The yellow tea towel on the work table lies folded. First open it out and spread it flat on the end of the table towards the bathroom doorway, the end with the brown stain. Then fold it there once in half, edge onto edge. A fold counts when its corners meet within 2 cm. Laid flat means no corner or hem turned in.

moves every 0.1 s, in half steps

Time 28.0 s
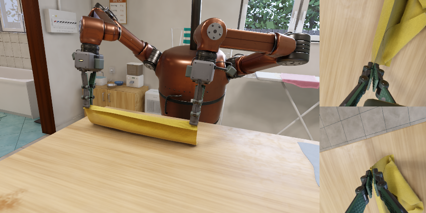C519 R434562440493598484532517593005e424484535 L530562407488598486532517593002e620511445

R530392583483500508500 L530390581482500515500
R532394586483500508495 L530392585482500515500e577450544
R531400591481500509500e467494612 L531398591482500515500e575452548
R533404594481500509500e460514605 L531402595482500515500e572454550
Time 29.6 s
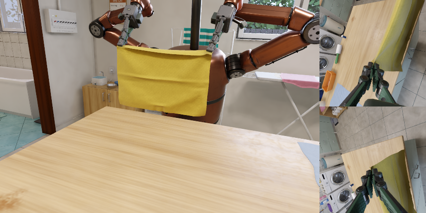C519 R456514502474580446526560576003e408495590 L551514468460577450520561577002e660490477

R477548441509500495500 L475546439509498489500
R470550417511500494500 L468550418509498489500
R468548414509498495500 L470548413507500489500
R470548417509498495500 L470550417507500489500
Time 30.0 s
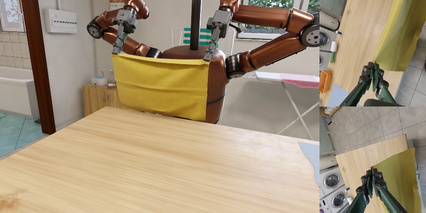C519 R451522489477584451527554580003e407495584 L546522455466582454524555580002e654492470

R468558418511498492500 L470560419509500489500
R468568418513500492500 L470568419512498488500
R471578421517500492500 L471576421514500488500
R473582425517500492500 L473580425516500488500e462528459
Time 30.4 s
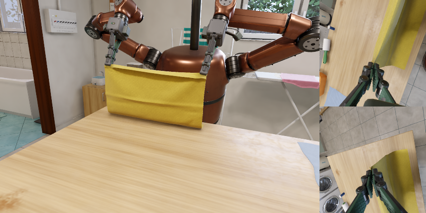C519 R446533476481589459530545584003e407496575 L541533441472588460527547584002e647496462

R474584427519500491500 L474584427516500488500
R474584427519500491500e503504433 L474584429516500488500
R474584427519500491500e504504431 L472586429516500488500
R474586427519500491500 L474584429516500488500
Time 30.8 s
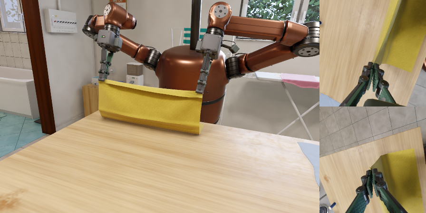C519 R441547464486594470532533589003e407496563 L536547429479593470530535588002e639501455

R474584427517500492500 L474584429516500488500
R472584427517500492500 L474584429516500488500
R472584427517500492500 L474584427516498488500
R471584425519500491500 L474584427514498488500
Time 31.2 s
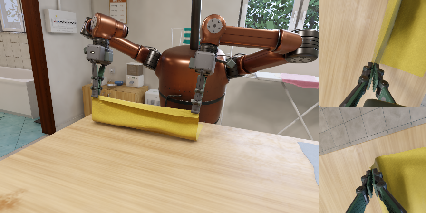C519 R437561452491598480533522592002e408499550 L532562417486597480532524592002e630508449

R473582425519500491500 L474582427514500488500
R473578423519500491500e527528405 L471576425514500488500e425536470
R473568425517500492500e532528409 L471566425517500490500e422532477
R471556425513500494500e536528408 L471554425515500490500
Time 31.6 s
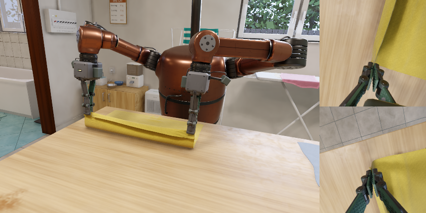C519 R432574439496600492534509594002e412504534 L527574405493599490534512593002e617514444

R473544423511500494500e538534412 L471542425515500492500
R473534423511500494500e546532413 L471534423513500492500
R476528429509500495500 L474528429513500492500
R477526439510500497500 L477526439509500493500
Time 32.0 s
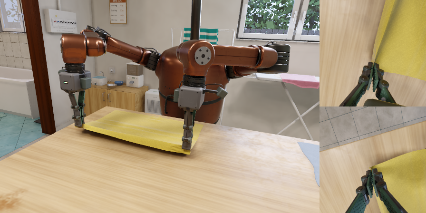C519 R427580427500600499534501594002e420510519 L522581392498600499534502594002e601519441

R487524462 L485524462505500495500
R494524485 L494524485
R502524502 L500524502
R506520511 L506520511
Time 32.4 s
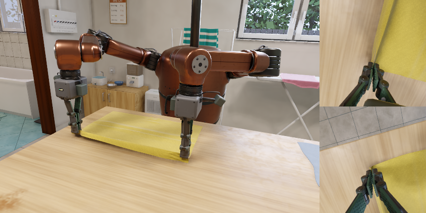C519 R426585424500600500534500594002e423513513 L521585389500600501534499594002e594522441

R506518515 L504516514
R504516516 L506514513
R504512512 L503510510
R501506506500500500510 L501508506500500500509
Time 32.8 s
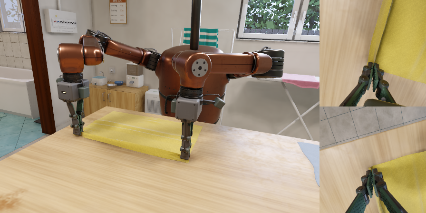C519 R427587425500600500534500594002e421514515 L522587391500600500534500594002e597523440

R499504496 L498506498
R496502488500500500521 L497504490500500500520
R496500484 L496500486
R496500484500500500518 L496500484500500500516
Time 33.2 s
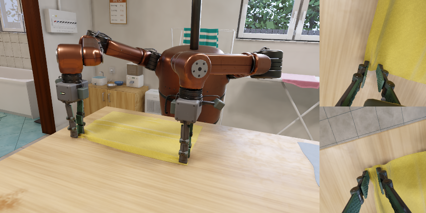C519 R427587424500600500534500594026e422515514 L521587390500600500534500594025e596524440

R494502487 L496502484
R496502486 L496502486
R496502488 L496502488
R496502488 L496502488
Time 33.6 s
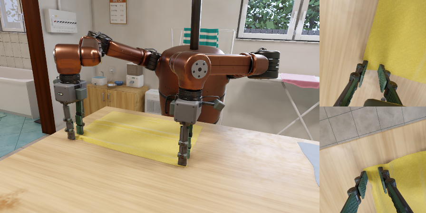C519 R426587422500600500534500594032e424515511 L521587388500600500534500594032e593525441

R494502487 L494502487
R494500485 L494500485
R494486487 L494488487
R496470488500500500497 L496470488500500500497
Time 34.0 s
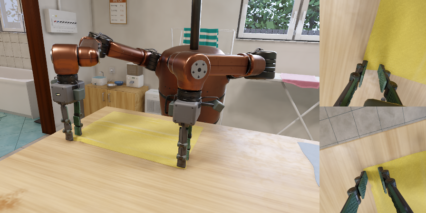C519 R425587420500600500534500594032e425516509 L520587386500600500534500594032e590525441

R494444487 L494444485
R493426481 L493426481498500500497e463462513
R493428479 L493428479
R495442478e539480474 L493442481
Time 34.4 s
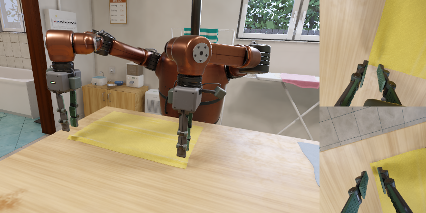C519 R424577417500600500534500594029e429514506 L519577383500600500534500594027e585520443

R496464486 L496464486
L497480494500500500500
R500494500
hold
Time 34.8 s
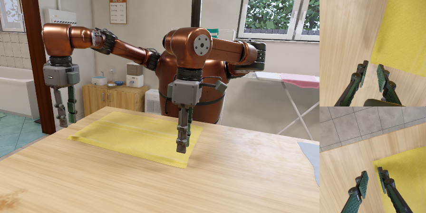C519 R423573415500600500534500594029e433512504 L518573381500600500534500594027e581518444

hold
hold
hold
R503512506 L501512504
R503528510500500500497 L503528510
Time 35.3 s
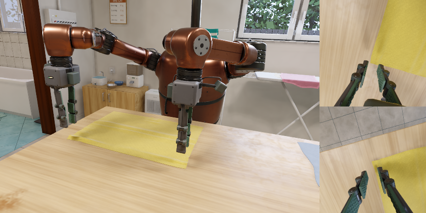C519 R423573415500600500534500594029e433512504 L518573381500600500534500594027e582518444

R506548517 L504548516
R507558521 L505560520
R507556519 L503558518
R504550518 L502548516
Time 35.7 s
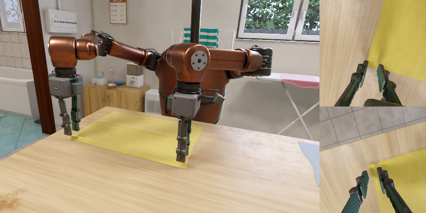C519 R424583419500600500534500594026e428514508 L519583384500600500534500594027e587522442

R503538510 L501538510
R503532506 L503532506
R500520502 L504522501
R498510502500500500493 L504510499500500500491
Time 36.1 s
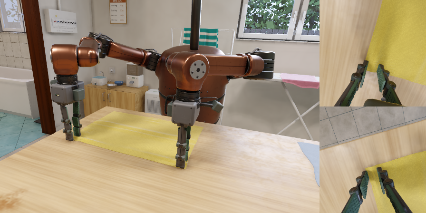C519 R425587419500600500534500594026e426517509 L519587385500600500534500594027e589525441

R501502504 L503504504
R503502506500500500490 L501504506500500500490
R505502507500500500490 L501504510500500500490
R505502509500500500492 L504502512500500500491
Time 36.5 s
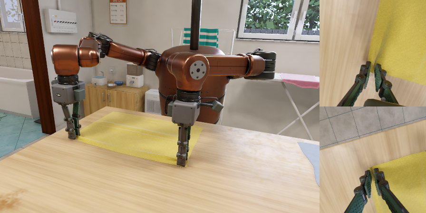C519 R425588420500600500534500594008e425517510 L519588386500600500534500594011e590525441

R504500512 L504502512
R504500512500500500495 L504500512502500500495
R501498510 L505500509
R499498508 L507498507
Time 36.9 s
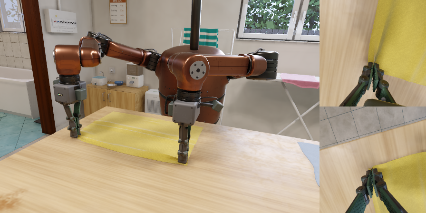C519 R426588422500600500534500594002e424516511 L520588387500600500534500594002e592525441

R501498506 L505498503
R503498504 L500498502e500492502
R502496502 L500498502
R498496500 L502498500
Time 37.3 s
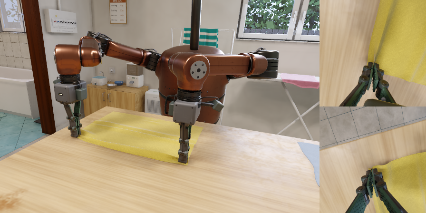C519 R426588423500600500534500594002e423516512 L520588388500600500534500594002e593524441

hold
hold
hold
hold
R503482510e497484510 L503480510
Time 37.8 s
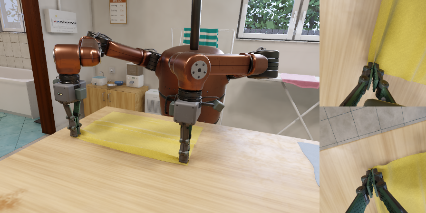C519 R425587422500600500534500594002e423516512 L521588387500600500534500594002e593524441

R506462517e495472519 L506462517
R512434531 L510434531
R520416542 L512416543
R524410553 L518410554
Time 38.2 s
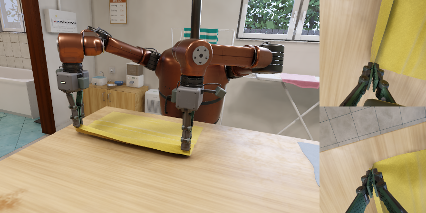C519 R427577427500600500534500594002e422510516 L522577392500600500534500594002e596519441

R528414567 L521412566
R532422580 L529422579e559448514
R537432594e471454579 L533432590
R541448603e469460583 L537448602
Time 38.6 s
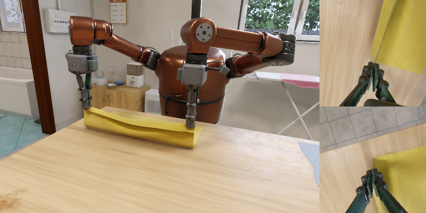C519 R433565440499600499534501594002e417503527 L527565405500600499534501594002e606511443

R542464609e468468589 L539464608
R544488611 L542486611
R542508611 L542508611
R541530607 L539530608
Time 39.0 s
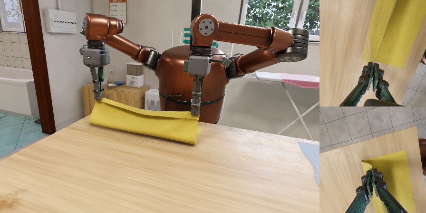C519 R440563458499600499534501594002e411499542 L533562423500600499534501594002e618507446

R539542602 L539542602
R534544586 L532544586
R526536567 L524536567
R516522540 L514522540
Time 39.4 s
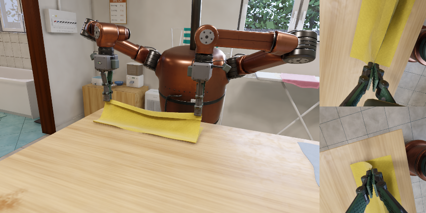C519 R445569472500600500534500594002e407501553 L538569437500600500534500594002e627508448

L507510519e511496505
R503504506
hold
L500500500
hold
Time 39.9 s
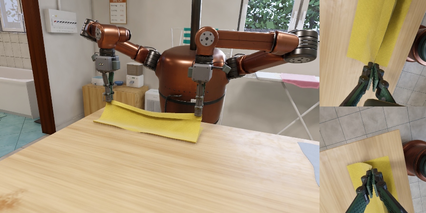C519 R445570474500600500534500594002e406501554 L539570438500600500534500594002e628508448

hold
hold
L502502500
hold
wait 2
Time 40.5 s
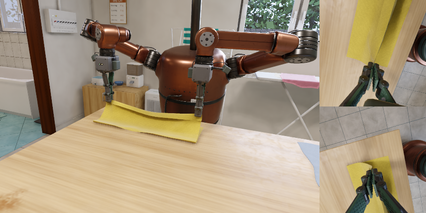C519 R445570474500600500534500594002e406501554 L539570438500600500534500594002e628508448

hold
R504516512 L506516511
R507536523e494504515 L509534523
R511556535 L515556536
R512564539 L518564540
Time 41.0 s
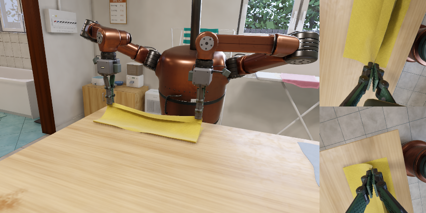C519 R446573476500600501534500594002e406502556 L540573440500600500534500594002e629509448

R508562531 L515564532
R507552519500500500510 L511554521500500500510
R504534512 L506534511
R503516510500500500520 L503516510500500500521
